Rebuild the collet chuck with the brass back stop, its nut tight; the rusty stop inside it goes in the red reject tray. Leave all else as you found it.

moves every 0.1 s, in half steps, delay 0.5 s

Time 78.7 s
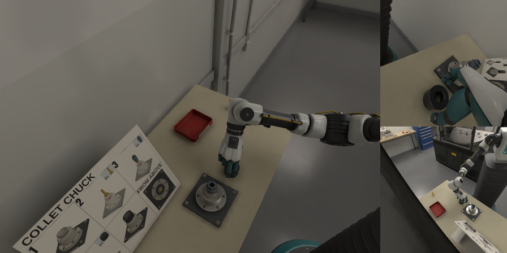C549 R538685367496600501473500404074t515503624i524591626m506591626r490540565l478540558e621641371

R460456445498500516500t501501500i500498500r500499500l501500500
R451472440492502497500t501512499i500491499m500490499r500500498l501501499
R445486437488502480500t500499500i500498500m501498501r500500501l500500501
R445494439488500468500m501500501
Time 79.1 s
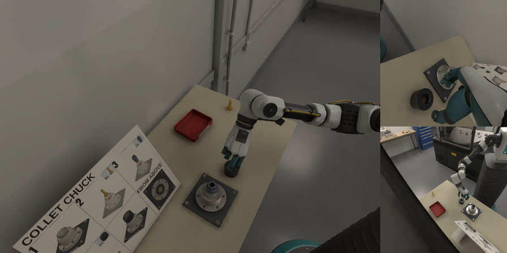C549 R537672364474596510473503404054t515512624i524581626m506581626r490541566l478539559e632638379

R450498444488500464500i500502500
R456500448492500467500
R467506458495500471500
R476512469497500477500
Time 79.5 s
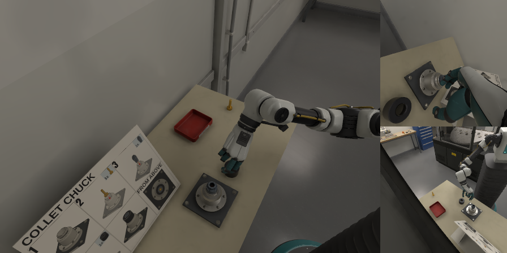C549 R529664353468594509472499404045t516518624i524578625m506578625r490540565l479539559e620644367

R488522480498500486500
R495532491499502494500
R500538496
R502534498
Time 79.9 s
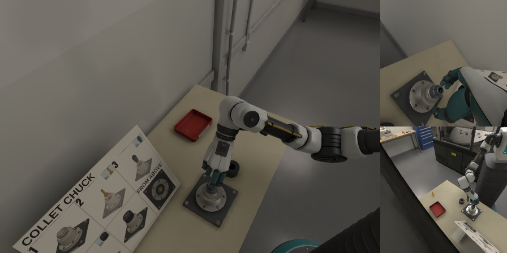C549 R519665342491600501471499404050t515514625i523579625m507579626r490540566l479539560e600640349

R502524498
R502510498
hold
hold
